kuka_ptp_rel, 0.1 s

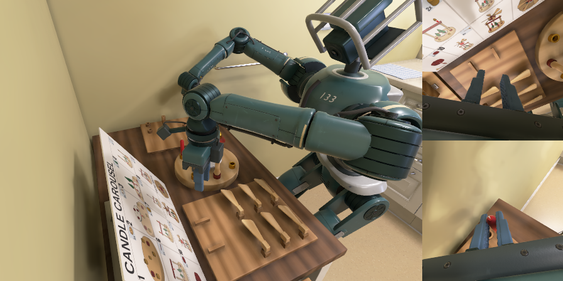R joints 119 35 -136 89 -84 109 -25, 448 -380 923, -32 -68 -66, -90 43 -1, 13. L joints 122 39 -115 84 -66 89 12, 512 231 982, 0 0 -100, -47 -88 0, 28. Torso joints 286. Base. Camera 563 660 1388, -13 -82 -55, -99 15 2

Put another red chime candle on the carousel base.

R: PTP_REL {A1 1.56, A2 0.04, A3 0.86, A4 4.52, A5 -0.47, A6 -0.01, A7 0.43}
R: GRIP(9.0)
